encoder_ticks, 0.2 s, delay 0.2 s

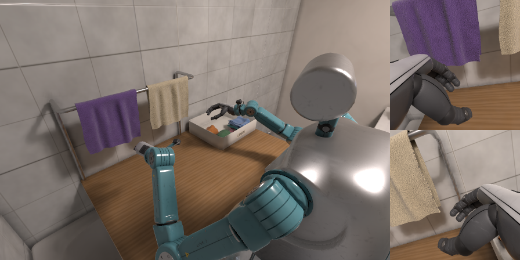R joints 43 34 -23 103 40 -47 75, 639 -174 275, 41 80 -44, 91 -40 12, 45, tips 15 17 124, 21 77 126, 4 77 125. L joints 36 32 -11 119 24 -75 55, 587 250 253, 45 -38 -81, -87 -38 -31, 44, tips 15 -17 124, 21 -77 125, 4 -77 125. Torso joints 305. Base. Camera -27 539 762, 64 -57 -51, -67 -74 -1
2540,2440,1787,3219,2508,1513,2905,45,15,17,124,21,77,126,4,77,125,2455,2412,1927,3397,2319,1189,2672,44,15,-17,124,21,-77,125,4,-77,125,305,0,0,2048

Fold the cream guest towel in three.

2480,2400,1835,3210,2468,1584,2954,45,15,17,124,21,77,126,4,77,125,2396,2348,2000,3369,2351,1310,2733,45,15,-17,124,21,-77,125,4,-77,125,305,0,0,2048
